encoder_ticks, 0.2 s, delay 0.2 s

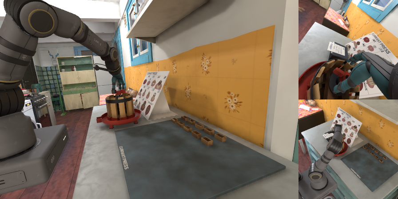R joints 31 35 76 103 -26 34 -4, 431 293 180, -11 7 -99, 57 82 0, 76, tips 13 -5 104, 17 83 105, 3 84 105. Torso joints 561. Base. Camera 353 -520 282, 30 93 -20, 94 -32 -8
2399,2452,2909,3222,1752,2440,2001,76,13,-5,104,17,83,105,3,84,105,561,0,0,2048

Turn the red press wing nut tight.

2268,2377,2815,3210,1690,2409,2095,76,13,-5,104,17,83,105,3,84,105,561,0,0,2048
